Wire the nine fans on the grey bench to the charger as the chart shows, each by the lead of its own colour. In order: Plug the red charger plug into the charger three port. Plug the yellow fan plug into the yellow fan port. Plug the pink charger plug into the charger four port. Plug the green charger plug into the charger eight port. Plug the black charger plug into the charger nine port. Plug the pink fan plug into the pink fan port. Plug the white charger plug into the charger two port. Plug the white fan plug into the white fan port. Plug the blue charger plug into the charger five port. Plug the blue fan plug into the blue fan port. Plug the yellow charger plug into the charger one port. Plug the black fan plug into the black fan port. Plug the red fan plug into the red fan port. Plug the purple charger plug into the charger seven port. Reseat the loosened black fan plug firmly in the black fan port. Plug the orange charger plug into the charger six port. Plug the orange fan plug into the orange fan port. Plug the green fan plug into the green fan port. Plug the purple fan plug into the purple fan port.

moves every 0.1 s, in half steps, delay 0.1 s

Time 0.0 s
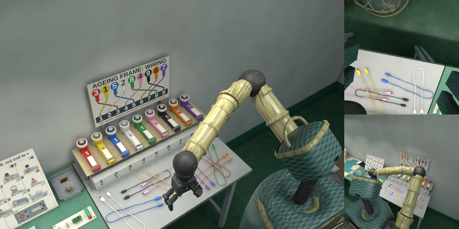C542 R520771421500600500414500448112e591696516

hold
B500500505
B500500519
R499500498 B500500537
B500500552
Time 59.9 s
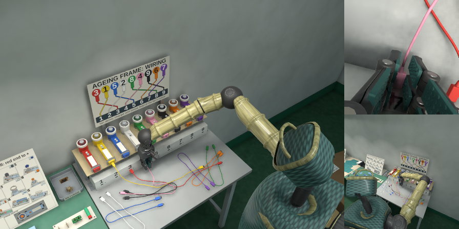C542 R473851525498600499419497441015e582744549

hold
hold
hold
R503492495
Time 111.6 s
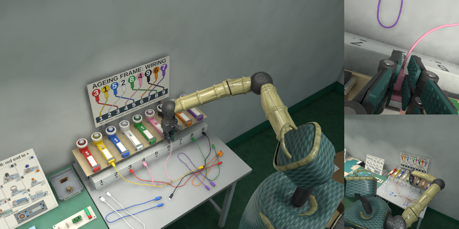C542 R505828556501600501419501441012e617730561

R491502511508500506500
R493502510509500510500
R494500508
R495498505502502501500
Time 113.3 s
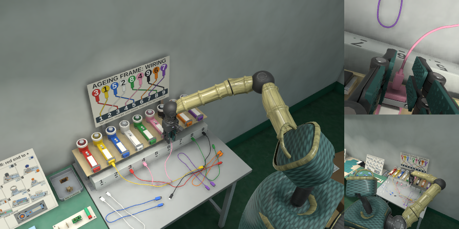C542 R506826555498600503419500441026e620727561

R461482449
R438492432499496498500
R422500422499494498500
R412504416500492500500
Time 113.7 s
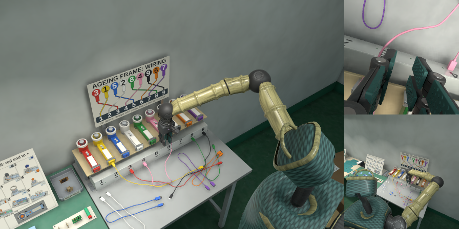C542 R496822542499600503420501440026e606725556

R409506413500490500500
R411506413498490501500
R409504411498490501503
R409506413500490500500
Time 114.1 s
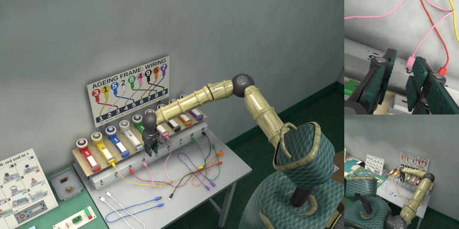C542 R476823523499600502425501434026e584727547

R409506413500490500510
R411506413498490501500
R411506413498490501506
R410504415501490502500
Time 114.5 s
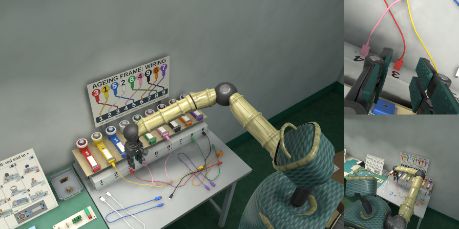C542 R458825506500600501430501429036e568731537

R410506415501490502507
R410506415500490500500
R414512416500492500506e421532412
R421524425501494502500e431536416
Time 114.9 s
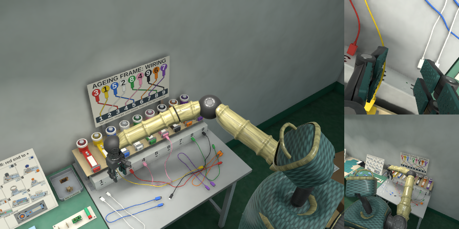C542 R438826486501600501435501424050e549737519

R435542439501496502507e444544426
R455564459e457554443
R475578476e474556466
R487582491e486550481
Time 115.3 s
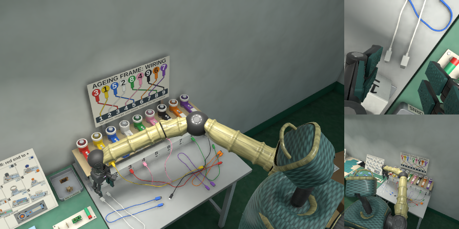C542 R424835472501600500438501422063e536748502

R496568499
R500550500
R500528500501500502503
hold
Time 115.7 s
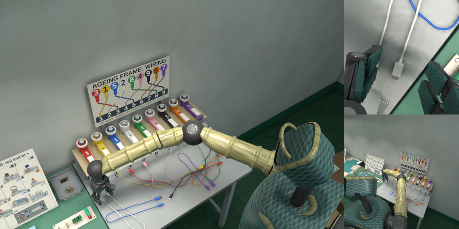C542 R422850470501600501438501422063e533757499

hold
R501498502
hold
hold
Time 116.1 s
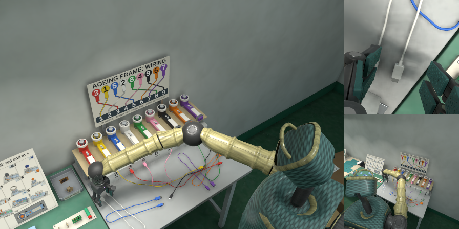C542 R422852471500600501438501422066e533758499

hold
hold
hold
R501500502
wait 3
R500510500500500500463
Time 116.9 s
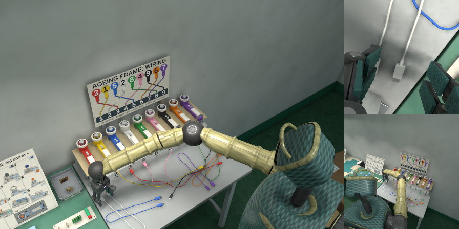C542 R422852471500600501437500422066e533758499

R500520500
R500526500498500501500
R500526500
R502522499
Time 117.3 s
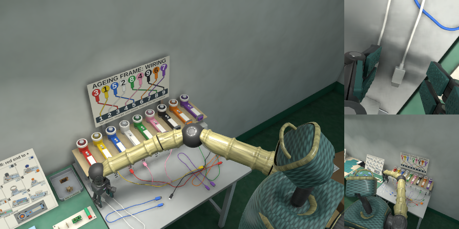C542 R422857471500600500437500422066e533761499

R502516499
R500510500
hold
R500498500
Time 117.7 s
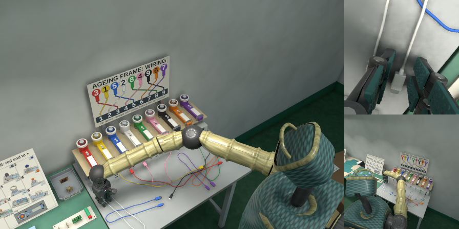C542 R422859471500600500438500422029e533763498

R500498500500500500471
R500498500
hold
hold
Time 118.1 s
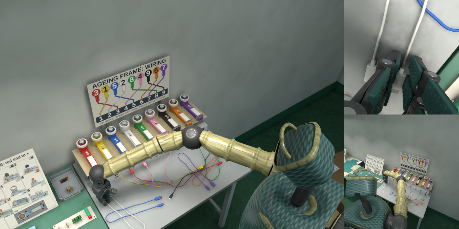C542 R422859471500600500438500422015e533763498

hold
hold
R500486500
R502468499500502500500
R512448505500506500500
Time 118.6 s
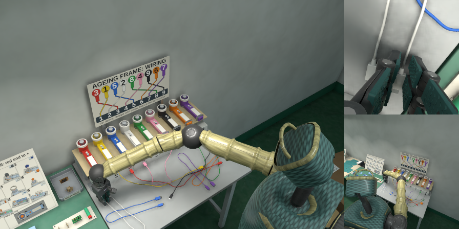C542 R422857471500600500437500422015e533762499

R524438512500512500500
R549436526500522500500
R573446538500528500500e554428574
R583460545498528499500e560432575
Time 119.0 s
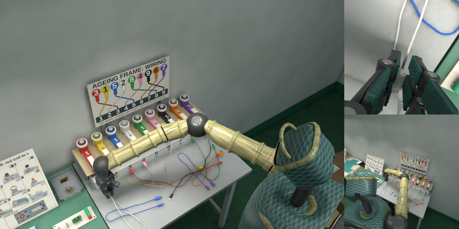C542 R430844475499600501428500431015e538751507

R583474543498524499500e559450569
R568496535499514498500e549474555
R550516530e534494538
R525540522e511516518
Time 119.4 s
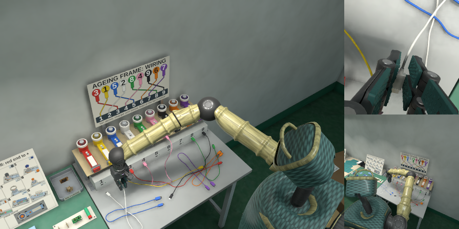C542 R446840484499600501419499441015e551739522

R503552518
R487546527
R478530539
R479516537
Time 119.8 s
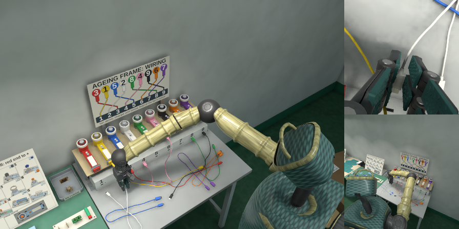C542 R445850491500600500419500441015e551747524

R485508527
R491502513
hold
hold
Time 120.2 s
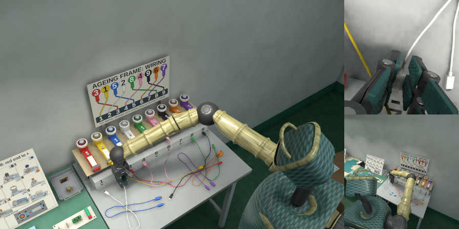C542 R443852494500600500419500442015e551749524

hold
R494500502
R489500505
R487500506
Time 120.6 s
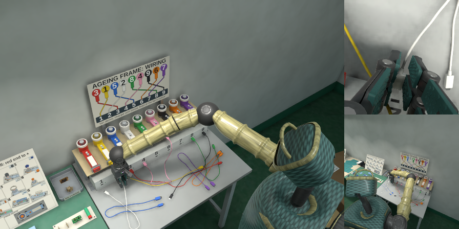C542 R442851495500600500419500442015e551749523

R487500506502500499500
R491498505
R495498505
R495498505
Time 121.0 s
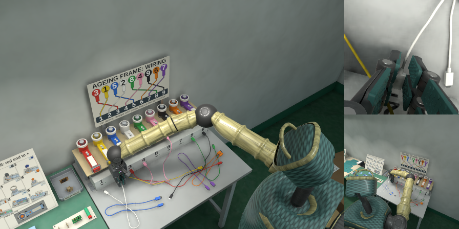C542 R440852496500600501419501442015e549750522

R494500508
R492500508
R493500510
hold
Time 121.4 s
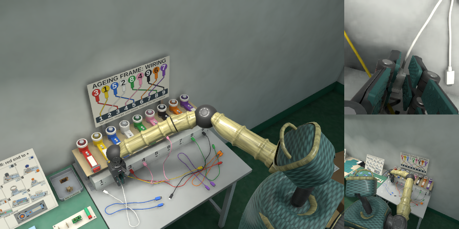C542 R439851497500600501419501442015e548751521

hold
hold
R493500510
R490500515
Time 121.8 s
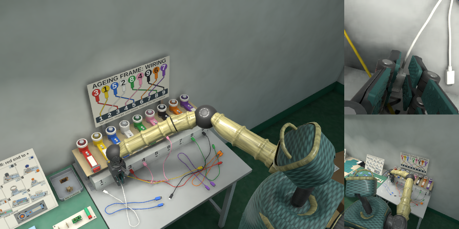C542 R439851498500600501419501442015e548751521

R488500518
R486500518
R488502516508500506500
R493504510511500509500
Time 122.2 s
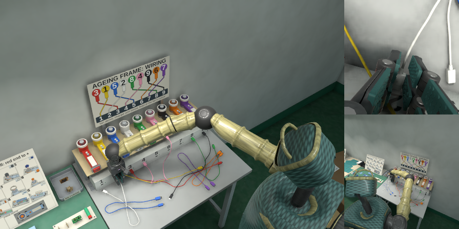C542 R438851499500600501419501442015e548752520

R494502508
R495500505501500502500
R499498502
R502498499500500500500
